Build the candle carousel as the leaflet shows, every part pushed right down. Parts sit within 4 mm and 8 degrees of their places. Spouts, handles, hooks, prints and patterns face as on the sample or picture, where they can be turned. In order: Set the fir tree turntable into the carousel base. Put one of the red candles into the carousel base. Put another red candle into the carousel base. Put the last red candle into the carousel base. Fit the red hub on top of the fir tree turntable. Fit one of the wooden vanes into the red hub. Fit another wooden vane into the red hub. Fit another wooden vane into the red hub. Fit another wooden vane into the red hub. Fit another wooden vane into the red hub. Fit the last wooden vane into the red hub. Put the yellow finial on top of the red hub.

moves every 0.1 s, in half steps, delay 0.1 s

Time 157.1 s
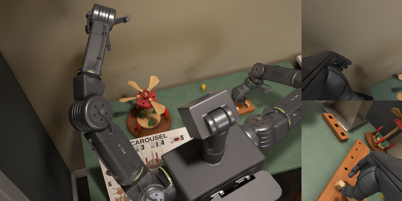C554 R584842490502600499406501466012t512522605i513556605m505537563r492534556l482532550e638761447 L447714474500600500548500412080t513510603i518411604m503410605r489410602l476412586e449696382

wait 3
R497498496
hold
R497498496
hold
hold
R496506498
R496516498
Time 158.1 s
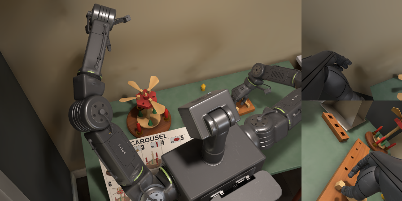C554 R584842490502600499406502466012t512522605i513556605m505537563r492534556l482532550e638761447 L447714474500600500548500412080t513510603i518411604m503410605r489410602l476412586e449696382

R497528496
R499534497
R499534497
R499530497500498500500e486506517
R499520497
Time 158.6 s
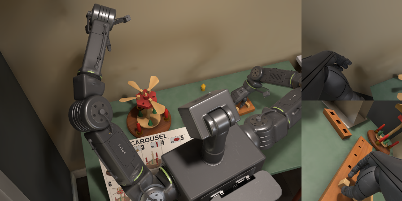C554 R584848490502600499406502466012t512522605i513556605m505537563r492534556l482532550e636762449 L447714474500600500548500412080t513510603i518411604m503410605r489410602l476412586e449696382

hold
hold
Rt500504500i500497500
Rt500506500i500495500
Rt500506500i500495500
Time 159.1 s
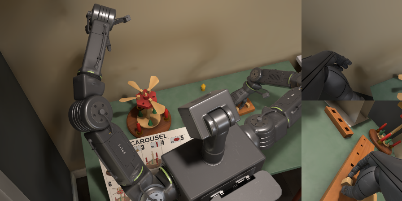C554 R584850490502600499406502465008t513525605i513554606m505537563r492534556l482532550e635762450 L447714474500600500548500412080t513510603i518411604m503410605r489410602l476412586e449696382

Rt500506500i500494500
Rt500505500i500494500
Rt500500499i501494500
Rt501505498i501495498m500500499r500500499
Rt501510497i502492497m500500497r500500498l501501498
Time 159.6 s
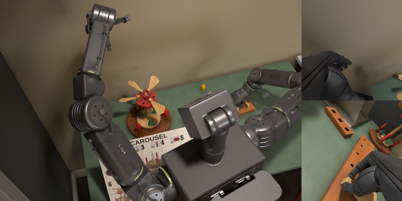C554 R584849490502600499406502465003t513527605i513548606m505537563r492534555l482532550e635762450 L447714474500600500548500412080t513510603i518411604m503410605r489410602l476412586e449696382

R499496497t501511497i501494497r500500497
R499486497t501511497i501493497m500500497
R499474497t500509497i501492497m500500497r500500498l500500498
R499466497r500500498
R499464497
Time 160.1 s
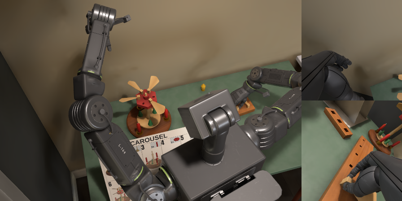C554 R584847490502600499406502465001t512529604i514549605m505537558r492534552l482533547e636762449 L447714474500600500548500412080t513510603i518411604m503410605r489410602l476412586e449696382

R499472497t501509498m500500497r500500498l500500498
hold
hold
Rm500500498r500501498l500501499
hold
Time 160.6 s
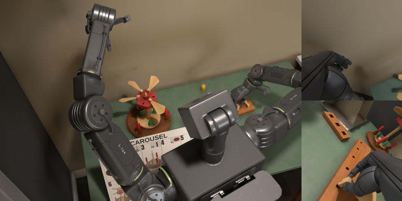C554 R584844490502600499406502465001t512529605i514549605m505537555r492534549l482534544e637761448 L447714474500600500548500412080t513510603i518411604m503410605r489410602l476412586e449696382

hold
R495486497500504500500t502513495i502487495r500501499
R484472496500510500500t503519493i503482493
R457452495500524500500l500501499
R427436492500536500500i502481492m500500499r499501499
R393424491502552501500
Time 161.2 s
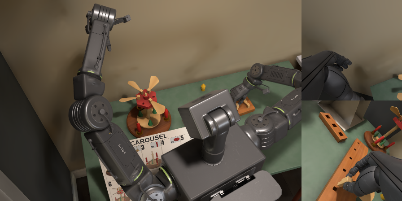C554 R580839490502600499404502472000t511531604i518549606m505537554r492535548l482535543e638759446 L447714474500600500548500412080t513510603i518411604m503410605r489410602l476412586e449696382

R367418489502564501500
R350418486502574501500t506518493
R340420483501580503500
R336422483503586504500
R333422484503588504500e427490579
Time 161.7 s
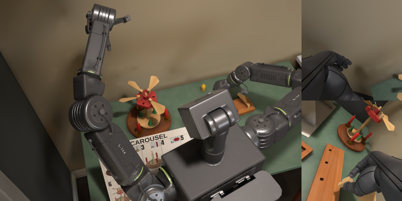C554 R554825488503600498401504516000t513530605i514549605m505537553r491536547l482535543e635759450 L447714474500600500548500412080t513510603i518411604m503410605r489410602l476412586e449696382

R332422486504592505500
R334422487504592505500
R334422487504594505500
R334422487504592505500e310472597
R332426486504590505500e280434580
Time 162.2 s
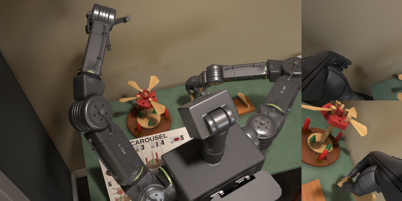C554 R522810485502600498428503569000t514530605i513549605m505537553r491536547l482535543e610756469 L447714474500600500548500412080t513510603i518411604m503410605r489410602l476412586e449696382

R333430484504586502500e268402553
R344442485504578500500t501519492m500501500e270388520
R360454485504570500500e289392489
R396478486504554500500e338418475
R432496490504538500500e386450474
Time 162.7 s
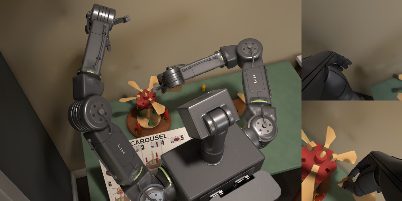C554 R492799483501600499474501596001t514530605i513549606m505538553r491536547l482535543e568737474 L447714474500600500548500412080t513510603i518411604m503410605r489410602l476412586e449695382

R464506494e436478483
R485504499502510501500
hold
R501500498
hold
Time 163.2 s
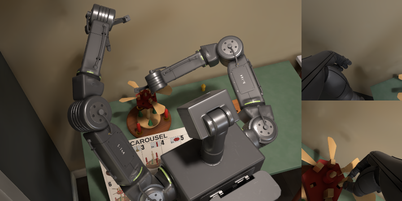C554 R485799483500600500486500599001t514530605i513549606m505538553r491536547l482535543e560734472 L447714474500600500548500412080t513510603i518411604m503410605r489410602l476412586e449696382

hold
hold
Rt501518493
R504502497
hold
hold
